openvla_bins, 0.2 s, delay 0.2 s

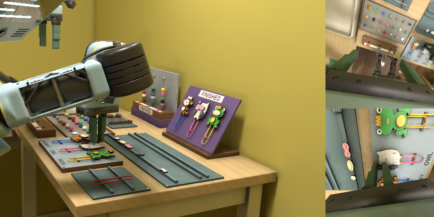R -184 83 1149, -5 98 21, -74 10 -66, 14. L -367 -209 1324, -5 98 20, 57 19 -80, 110. Base. Camera 346, 5 -98 -20

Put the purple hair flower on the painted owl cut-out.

128 128 128 128 128 128 67 128 128 128 128 128 128 255 128 128 128
